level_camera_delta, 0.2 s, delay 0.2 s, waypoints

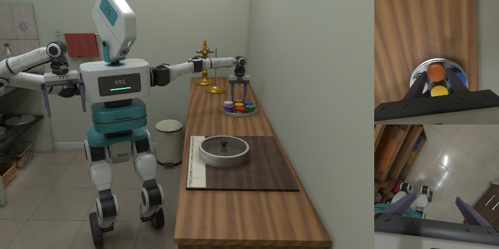R -512 467 1296, 0 100 0, -92 0 -38, 128. L 330 678 2062, 0 100 0, 100 0 -5, 64. Base. Camera 1491, 0 38 92, 100 1 0

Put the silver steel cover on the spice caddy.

R499500499 L490440460500500500480 B500500500
